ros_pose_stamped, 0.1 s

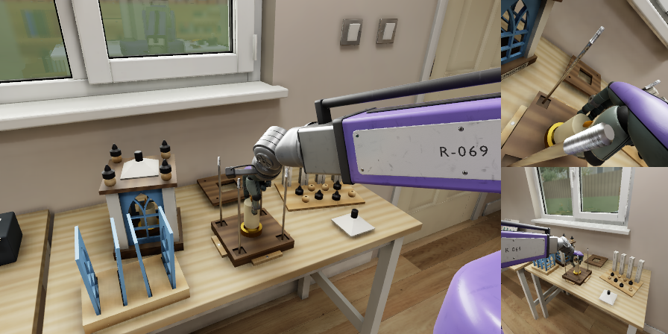R 651 155 109, 3 -1 -100, 99 -15 3, 32, tips 15 19 122, 23 67 123, 5 66 123, -8 28 65, -17 31 56. Base. Camera 20 427 550, 82 -35 -44, -38 -92 1
pose: {position: {x: 0.6514, y: 0.1547, z: 0.1087}, orientation: {x: 0.759, y: 0.651, z: 0.008, w: 0.015}}
gripper: {position: 0.0322}
thumb: {thumb_x: 0.0155, thumb_y: 0.0194, thumb_z: 0.1221}
index: {index_x: 0.0230, index_y: 0.0672, index_z: 0.1229}
middle: {middle_x: 0.0054, middle_y: 0.0659, middle_z: 0.1230}
ring: {ring_x: -0.0083, ring_y: 0.0283, ring_z: 0.0648}
little: {little_x: -0.0168, little_y: 0.0312, little_z: 0.0562}
base: {forward: 0.0000, left: 0.0000, turn_left: 0.000}

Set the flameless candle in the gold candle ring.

pose: {position: {x: 0.6507, y: 0.1550, z: 0.1038}, orientation: {x: 0.759, y: 0.651, z: 0.008, w: 0.015}}
gripper: {position: 0.0172}
thumb: {thumb_x: 0.0173, thumb_y: 0.0463, thumb_z: 0.1142}
index: {index_x: 0.0215, index_y: 0.0540, index_z: 0.1198}
middle: {middle_x: 0.0057, middle_y: 0.0525, middle_z: 0.1174}
ring: {ring_x: -0.0084, ring_y: 0.0284, ring_z: 0.0631}
little: {little_x: -0.0163, little_y: 0.0313, little_z: 0.0570}
base: {forward: 0.0000, left: 0.0001, turn_left: 0.000}
